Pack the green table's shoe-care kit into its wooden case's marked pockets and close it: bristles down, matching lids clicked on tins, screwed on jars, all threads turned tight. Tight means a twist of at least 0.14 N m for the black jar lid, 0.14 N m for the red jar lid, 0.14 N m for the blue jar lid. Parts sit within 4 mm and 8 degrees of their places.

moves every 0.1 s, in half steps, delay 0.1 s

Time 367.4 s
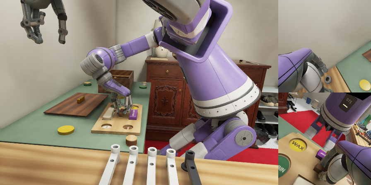C517 R486578428504600500600496495008t515535624i524558625m506558625r490540563e472525497 L443507371500600500599500490045t515491625i521429627m504433626r490460566e514487315

Rr500500497
Rr500501497
R500496500
R500490500r500501497
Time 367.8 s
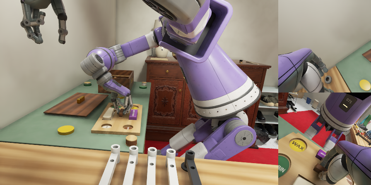C517 R486578428504600500600496495008t515535624i524558625m506558625r490541559e472525497 L443507371500600500599500490045t515491625i521429627m504433626r490460566e514487315

R500468500
R500446502
R499424512t503525490r500501499
R496410526500506500500e490454531
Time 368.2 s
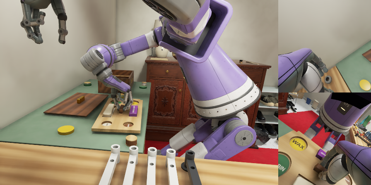C517 R486572428504600500600496495008t515535624i524558625m506558625r490542557e471523497 L443507371500600500599500490045t515491625i521429627m504433626r490460566e514487315

R491416547500528500500e501456570
R490436563500554498500e521470607
R489454583500570498500e543478633
R488464593500572500500e564480644
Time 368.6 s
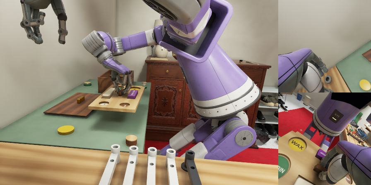C517 R484555439504600498595496470008t515535624i524558625m506558625r490543556e474514518 L443507371500600500599500490045t515491625i521429627m504433626r490460566e514487315

R486472597500572498500e581480639
R485472599500572498500e597476630
R487474599500570500500e608468615
R487474601500572500500
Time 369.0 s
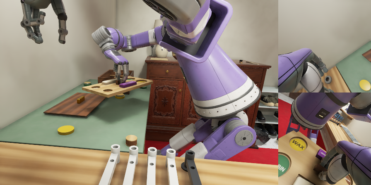C517 R482550456503600497572495431008t515535624i524558625m506558625r490543556e488511539 L443507371500600500599500490045t515491625i521429627m504433626r490460566e514487315

R487474601500570500500
R486474597500568500500
R489478579502556500500
R492482559502542498500
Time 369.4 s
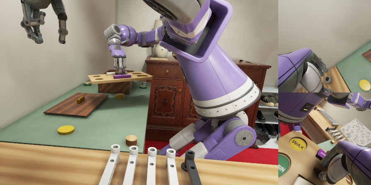C517 R479545477501600495529495404008t515535624i524558625m506558625r490543556e515504558 L443507371500600500599500490045t515491625i521429627m504433626r490460566e514487315

R494490530500522498500
R497494510500508500500
hold
R500498500
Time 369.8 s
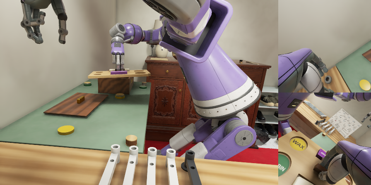C517 R478543485501600495509495401008t515535624i524558625m506558625r490543556e525500562 L443507371500600500599500490045t515491625i521429627m504433626r490460566e514487315

R498498504500502500500
R496498526500518500500
R491498553500538500500
R489498579500556502500
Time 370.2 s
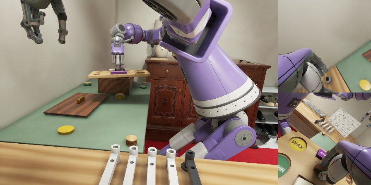C517 R478543487501600496504496400008t515535624i524558625m506558625r490543556e527500562 L443508371500600500599500490045t515491625i521429627m504433626r490460566e514487315

R486498593500566502500
R487496599500570500500
R485496601500574500500
R485496599502572500500e577472489
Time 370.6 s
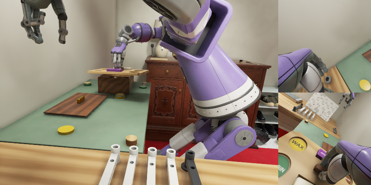C517 R475543505498600496461495408008t515535624i524558625m506558625r490543556e548492564 L443507371500600500599500490045t515491625i521429627m504433626r490460566e514487315

R485498599502570500500e565480488
R483498601500572502500e557482486
R485498599500572502500
R485496599502572500500
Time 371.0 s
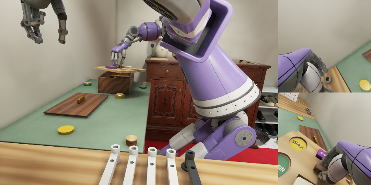C517 R472543527496600497420495440008t515535624i524558625m506558625r490543556e563487561 L443507371500600500599500490045t515491625i521429627m504433626r490460566e514487315

R484496597502570500500
R484500589502568500500
R487506577500560500500
R491518553500540500500
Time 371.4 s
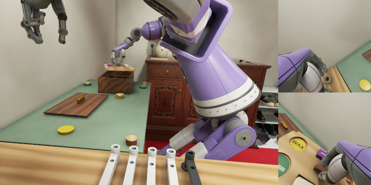C517 R469543547496600499401496487008t515535624i524558625m506558625r490543556e567483559 L443507371500600500599500490045t515491625i521429627m504433626r490460566e514487315

R496528526
R498522506502502500500
R498506500
hold
